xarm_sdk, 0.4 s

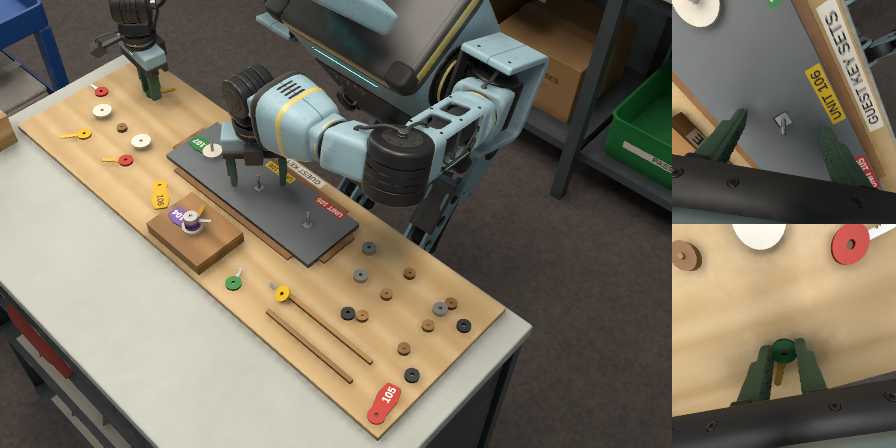R 376 -368 24, 0 0 -100, -12 -99 0, 25. L 406 0 47, 0 -1 -100, -71 70 0, 78. Base. Camera 1026 804 1097, -46 -45 -76, -70 72 0
right.set_servo_cartesian([376.1, -368.2, 24.1, -179.8, 0.2, -6.9])
right.set_gripper_position(193)
left.set_servo_cartesian([406.2, 0.3, 47.5, -179.9, -0.3, -134.4])
left.set_gripper_position(604)
base.move(0.0, 0.0, 0.0)

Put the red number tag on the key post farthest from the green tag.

right.set_servo_cartesian([380.3, -334.5, 48.8, -179.8, 0.2, 0.3])
right.set_gripper_position(117)
left.set_servo_cartesian([417.6, 30.0, 75.8, -179.8, -0.3, -130.7])
